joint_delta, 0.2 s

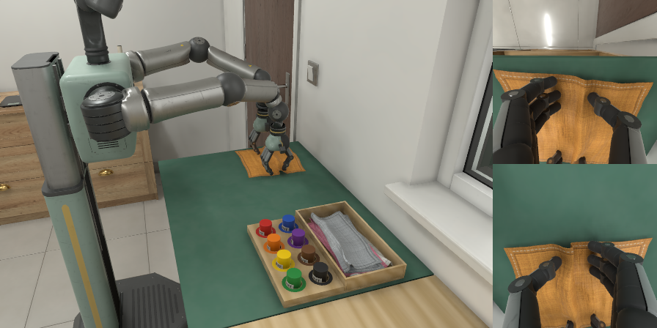R joints 95 -11 -122 46 -68 26 -26, 627 33 18, -1 0 -100, -100 5 1, 40, tips 0 -30 144, 23 29 146, 0 28 146, -23 30 147. L joints 100 23 -124 70 -65 19 -45, 634 224 18, -1 0 -100, 100 -6 -1, 42, tips 0 29 144, 23 -36 146, 0 -30 146, -23 -30 146. Torso joints 677. Base. Camera 176 -1209 721, 23 86 -46, 96 -27 -2

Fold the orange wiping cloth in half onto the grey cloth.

R495494494488501506496479t500515496i500492499m500493499r500491499 L497502500500505497499477t500485496i500510499m500510499r500509499 B500500500
